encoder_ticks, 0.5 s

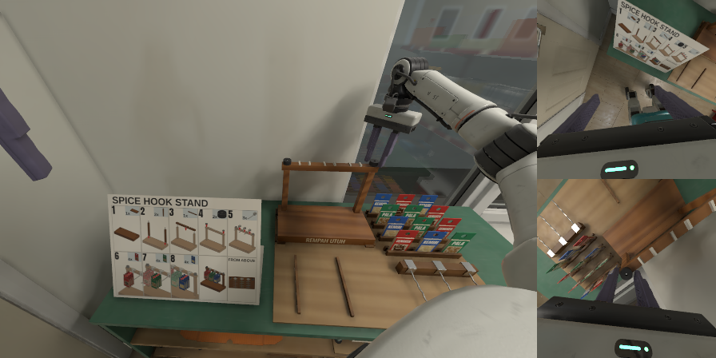R joints 92 70 -71 55 -102 107 -116, 445 -626 1062, 0 0 -100, 99 17 0, 35. L joints 149 25 -118 81 140 -101 47, 414 151 1279, 0 0 -100, 0 -100 0, 128. Torso joints 399. Base. Head -30 36. Camera 146 -44 1384, 70 -41 -59, -50 -87 0
3096,2844,1238,2676,892,3267,728,35,3742,2333,701,2973,3644,899,2588,128,399,0,0,2048,1706,2457

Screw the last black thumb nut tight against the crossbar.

3095,2842,1239,2677,890,3268,464,15,3742,2333,701,2973,3644,899,2588,128,399,0,0,2048,1707,2457
